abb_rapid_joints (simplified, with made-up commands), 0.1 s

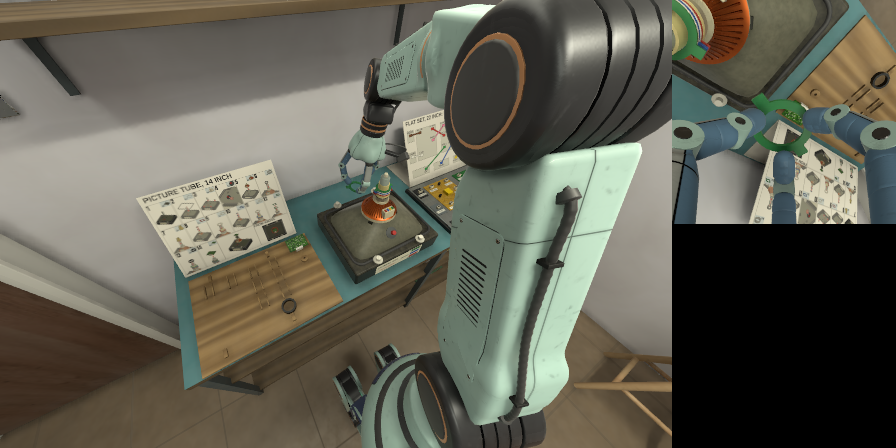R joints 19 11 94 13 68 -124, 446 -105 324, 2 16 -99, -19 97 15, 34, tips 0 -24 146, 22 12 146, -22 13 145. Torso joints 236. Base. Camera 42 175 739, 56 -29 -77, -46 -89 0
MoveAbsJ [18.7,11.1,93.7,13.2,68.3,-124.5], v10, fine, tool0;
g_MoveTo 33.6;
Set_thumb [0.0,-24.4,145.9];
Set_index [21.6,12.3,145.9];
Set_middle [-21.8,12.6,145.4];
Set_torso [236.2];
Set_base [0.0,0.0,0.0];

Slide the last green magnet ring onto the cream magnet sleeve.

MoveAbsJ [24.5,13.9,85.9,14.0,75.2,-136.2], v400, fine, tool0;
g_MoveTo 19.0;
Set_thumb [0.0,-15.0,142.5];
Set_index [8.5,5.6,140.3];
Set_middle [-9.8,5.5,140.1];
